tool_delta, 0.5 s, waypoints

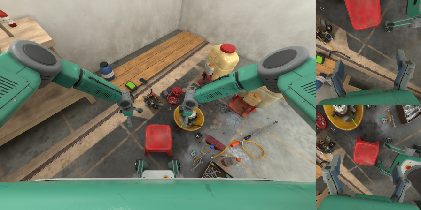R 178 704 353, 0 100 0, 0 0 -100, 116. L -182 704 352, 0 100 0, 0 0 -100, 116. Base. Head 0 57. Camera 1351, 0 84 54, 100 0 0

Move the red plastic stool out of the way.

R500500632500500500500 L500500633500500500500 B500500500
